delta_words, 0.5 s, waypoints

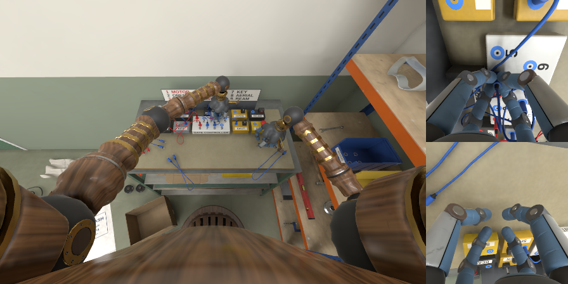R 295 796 457, -19 98 10, -75 -21 63, 33, tips 0 -27 178, 27 0 179, 0 26 179, -27 0 179. L 36 834 685, -4 100 4, 71 6 -70, 6, tips 0 13 179, 13 -1 179, 0 -13 179, -13 -1 179. Base. Head 0 60. Camera 918, 0 87 50, 100 0 0

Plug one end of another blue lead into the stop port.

R right 120 down 21 away 2 tipnear 10 cw 44 tipright 6 close 1t500500500i500500500m500500500r500501500 L up 2 close 6t500468476i454501461m500545462r544501462 B500500500 E501500
